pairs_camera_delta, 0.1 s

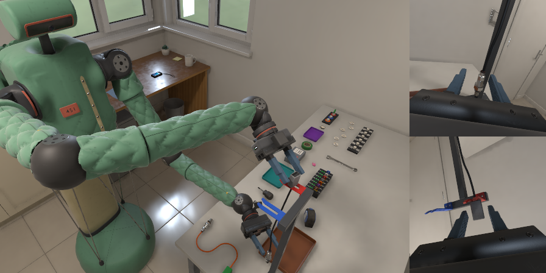R 235 103 701, 46 85 -26, 85 -34 41, 46. L 237 407 949, 37 59 -72, -93 23 -29, 52. Camera 1055, 0 -77 -63

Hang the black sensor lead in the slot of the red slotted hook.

R: position x=+0 y=+0 z=+0 rotation rx=+0.2 ry=+0.0 rz=+0.0 | L: position x=+0 y=+0 z=+0
